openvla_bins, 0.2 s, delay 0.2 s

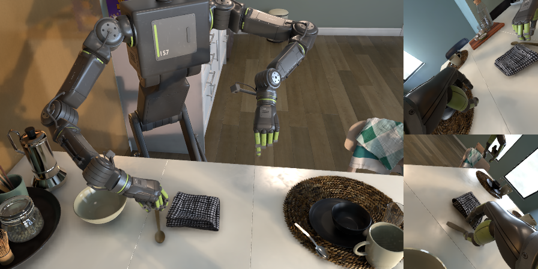R -145 220 1015, 16 80 58, 97 -24 7, 21, tips 14 29 125, 24 65 126, 6 65 125, -10 40 66, -21 39 59. L 179 47 1048, 1 91 42, 16 -42 89, 13, tips 15 -27 125, 15 -67 126, 6 -43 75, -10 -41 66, -21 -39 60. Camera 814, -4 -82 -58

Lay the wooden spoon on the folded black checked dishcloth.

129 134 131 128 128 128 57 128 128 128 128 128 128 128 128 128 128 128 128 128 128 128 128 128 128 128 128 128 35 128 128 128 128 128 128 128 128 128 128 128 128 128 128 128
